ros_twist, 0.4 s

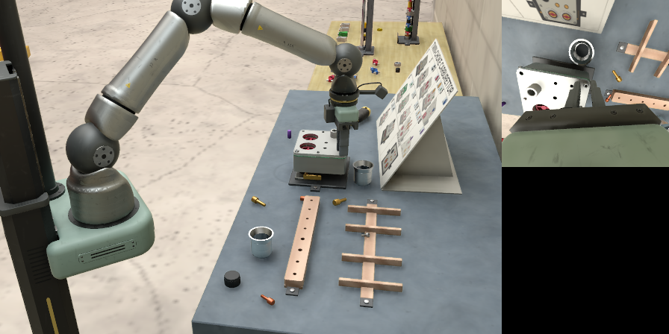R 604 -155 101, 0 0 -100, -37 -93 0, 18. Base. Camera -150 -1234 746, 37 80 -47, 90 -44 -4

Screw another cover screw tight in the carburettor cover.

twist: {linear: {x: -0.001, y: 0.000, z: -0.001}, angular: {x: 0.00, y: 0.00, z: 2.07}}
gripper: {position: 0.018}
cmd_vel: {linear: {x: 0.000, y: 0.000}, angular: {z: 0.000}}
